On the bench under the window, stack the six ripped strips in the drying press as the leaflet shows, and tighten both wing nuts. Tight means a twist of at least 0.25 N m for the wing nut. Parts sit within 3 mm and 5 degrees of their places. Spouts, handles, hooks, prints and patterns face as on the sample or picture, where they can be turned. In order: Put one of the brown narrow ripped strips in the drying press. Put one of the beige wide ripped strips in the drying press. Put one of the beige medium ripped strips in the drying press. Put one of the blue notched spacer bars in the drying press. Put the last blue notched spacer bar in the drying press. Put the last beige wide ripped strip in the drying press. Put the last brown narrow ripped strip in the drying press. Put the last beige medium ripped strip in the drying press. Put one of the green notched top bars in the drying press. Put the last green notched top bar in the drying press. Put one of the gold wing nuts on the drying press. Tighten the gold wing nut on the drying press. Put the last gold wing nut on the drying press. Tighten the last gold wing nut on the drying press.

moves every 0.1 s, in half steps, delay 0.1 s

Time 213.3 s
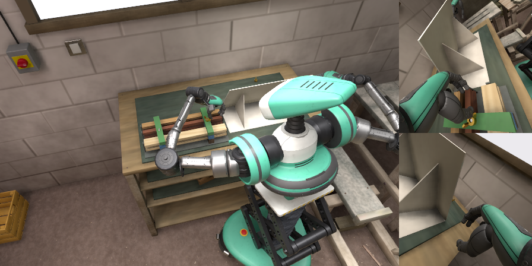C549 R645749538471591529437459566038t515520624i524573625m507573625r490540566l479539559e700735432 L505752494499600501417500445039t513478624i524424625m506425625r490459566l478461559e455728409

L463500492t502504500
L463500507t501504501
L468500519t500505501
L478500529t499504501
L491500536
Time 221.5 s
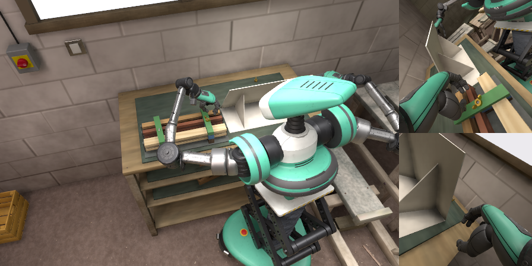C549 R645749538471591529437459566038t515520624i524573625m507573625r490540566l479539559e700735432 L497747496499600501402500479017t505457617i524424625m506425625r490459566l478461559e457729418

Lt509522505
Lt505512502
Lt502505501
R499500504 L500498500500498500500
R490502513499498499500t501506500i500498500m500497500r500500499 L496498496500496500500
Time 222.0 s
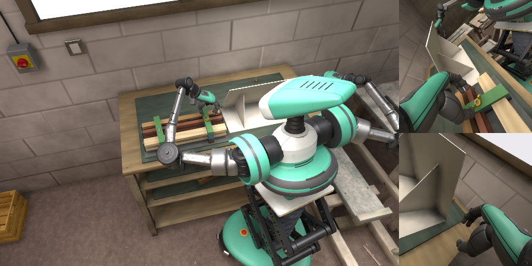C549 R645749538471591529437459566038t515520624i524573625m507573625r490540566l479539559e699735432 L497747495500600500402500479042t515481624i524424625m506425625r490459566l478461559e457729418

R477508527494494497500t500501500i500499500m500499500r500500501 L491498492501488499500
R462514549490492496500t501504500i500498500m500498500r499500500 L486498489503480497500
R449518568487488496500t501511498i500494499m500494498r500500498l500501498 L481498485506474497500
R438520582486486495500t500501500i500500501m500499500r499500500l500500501 L477498481507468496500
R428522587487486493500t500497501i500500501m500501501r500500501 L474496478507464496500
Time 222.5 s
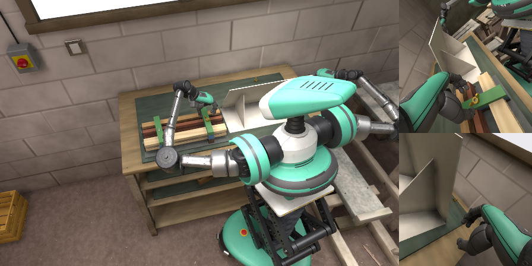C549 R638752547472593522432465564030t515525624i524571625m507570625r490540565l478539559e702730447 L494746493501600502406501467042t515482625i524424625m506425625r490459566l478461559e455729411

R421524585487486490500m500504501 L474496478507462496500
R416524580488488492500 L474496478507462496500
R410522571490490490500 L474498475508462494500
R404522566493490490500 L473496474508464494500
R401522560494490489500 L470498471508464494500
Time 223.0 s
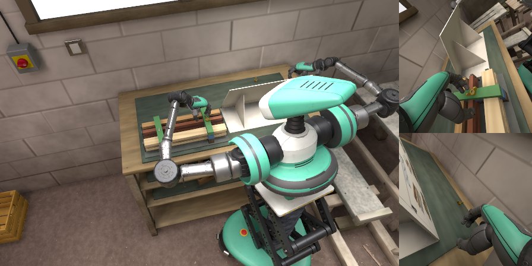C549 R618758567477597507423477559033t515523625i524571626m507572625r490540566l478539560e695723481 L488745488503599510421508439042t515482625i524424625m506425625r490459566l478461559e456725392

R400522559495492487500e423482601 L464498468508464494500
R400524559497494486500 L459500461508464494500
R400522559498494484500 L455502457511464494500e545466410
R398524558500494483500 L454502453511464494500
R402520553501494484500 L451502453511464494500
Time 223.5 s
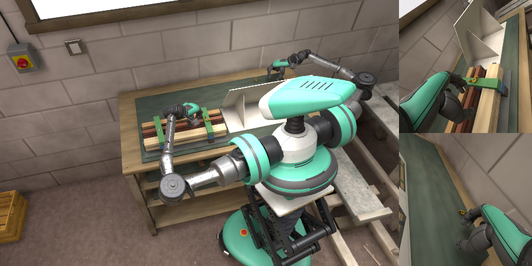C549 R593764582488599500416490554033t515523625i524571626m507572625r490540566l478539560e675719507 L479745479503598519445517418042t515482625i524424625m506425625r490459566l478461559e463716370

R412518549502494486500 L451502453510464493500
R430516538501496487500e409494538 L452504452510464493500
R451510528503498491500e433494524 L452506449513464493500
R474504516503498494500e459492511 L449508446513466493500
R490500507e483496503 L448510445513466493500
